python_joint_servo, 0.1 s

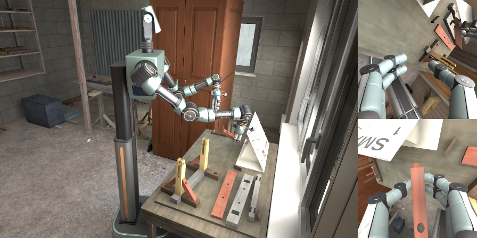R joints 44 -10 50 19 -93 110, 623 -45 226, -3 43 -90, -22 -88 -41, 17, tips 0 -16 145, 12 17 146, -12 18 146. L joints 22 21 97 61 -111 123, 506 216 317, 1 -58 -82, 23 -79 56, 39, tips 0 29 146, 12 -27 146, -12 -27 146. Torso joints 879. Base. Camera 329 -1371 915, -5 91 -40, 100 7 3
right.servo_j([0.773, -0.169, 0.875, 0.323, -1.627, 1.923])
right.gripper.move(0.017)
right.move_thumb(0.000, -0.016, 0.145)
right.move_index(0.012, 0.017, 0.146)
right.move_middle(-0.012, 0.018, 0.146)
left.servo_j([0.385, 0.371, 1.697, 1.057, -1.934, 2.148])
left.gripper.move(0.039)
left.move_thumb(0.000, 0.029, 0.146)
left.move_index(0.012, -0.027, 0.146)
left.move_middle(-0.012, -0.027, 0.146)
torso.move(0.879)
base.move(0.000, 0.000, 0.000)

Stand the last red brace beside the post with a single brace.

right.servo_j([0.729, -0.130, 0.899, 0.300, -1.704, 1.972])
right.gripper.move(0.002)
right.move_thumb(0.000, 0.012, 0.129)
right.move_index(0.012, -0.008, 0.135)
right.move_middle(-0.012, -0.006, 0.135)
left.servo_j([0.385, 0.370, 1.699, 1.057, -1.935, 2.150])
left.move_thumb(0.000, 0.028, 0.145)
